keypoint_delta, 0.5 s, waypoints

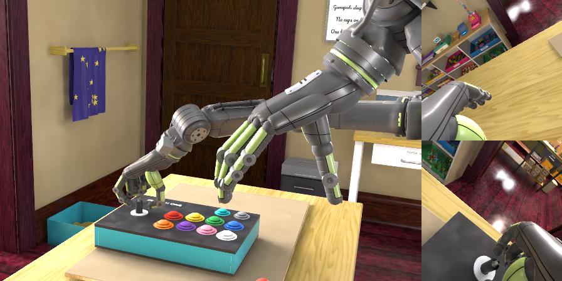R -136 388 987, 0 100 -1, -97 0 25, 23, tips 16 21 107, 17 72 108, 6 45 64, -10 42 58, -22 41 52. L 85 168 501, 0 100 0, 100 0 -8, 96, tips 15 12 123, 21 -106 124, 4 -106 125, -13 -107 122, -28 -104 102. Base. Camera 461, 1 23 97, 100 -5 0

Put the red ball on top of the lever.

R501477500504500499495500501t500499500i500503500m500499509r500498505l500498506 L500500501 B500500500
